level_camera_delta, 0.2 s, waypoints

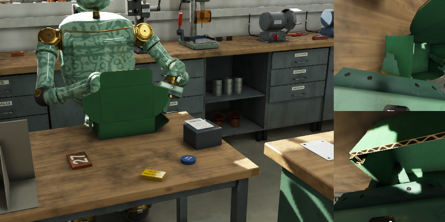R -315 619 1604, -3 90 -43, 95 15 26, 36. L -18 567 1700, -25 83 -50, -93 -35 -12, 0. Base. Camera 644, 0 32 95, 100 2 0

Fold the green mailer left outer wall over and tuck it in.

R500510498496502500501 L474488490499501502500 B500500500
